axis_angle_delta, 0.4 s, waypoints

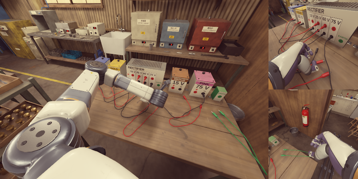R 526 -289 302, 42 28 -86, 55 -84 0, 22, tips 15 29 124, 21 65 126, 4 65 125, -12 66 122, -28 68 109. L 553 255 52, 50 -5 -86, -9 -100 1, 12, tips 17 -28 106, 17 -66 108, 6 -44 74, -10 -40 66, -21 -39 60. Base. Head 39 41. Camera 116 52 545, 59 47 -66, 62 -78 0

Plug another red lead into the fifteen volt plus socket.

right position: 0.0 0.1 0.0; gripper: 2.1; thumb: 0.0 0.0 0.0; index: 0.0 0.0 0.0; middle: 0.0 0.0 0.0; ring: 0.0 0.0 0.0; little: 0.0 0.0 0.0
left position: 0.1 -0.4 -2.0; rotation: -0.19 -0.08 -0.98 0.4; gripper: 1.3; thumb: -0.1 0.0 0.0; index: 0.0 0.0 0.0; middle: 0.0 0.0 -0.1; ring: 0.0 0.0 0.0; little: 0.0 0.0 0.0
base: 0.0 0.0 -0.1
